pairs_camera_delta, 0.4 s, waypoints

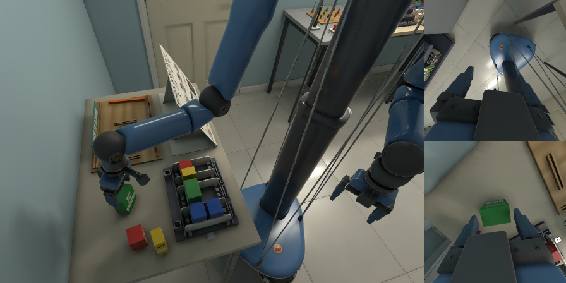R -290 152 730, -20 62 76, 15 -74 65, 79. L 399 183 662, -3 65 76, -76 -50 41, 94. Base. Camera 762, 3 -65 -76

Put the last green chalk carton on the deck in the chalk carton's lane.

R: position x=+0 y=+9 z=+12 rotation rx=+0.1 ry=-0.2 rz=+0.1 grip=-3 | L: position x=+0 y=+0 z=+0 | base forward=+0 left=+0 turn_left=+0.0
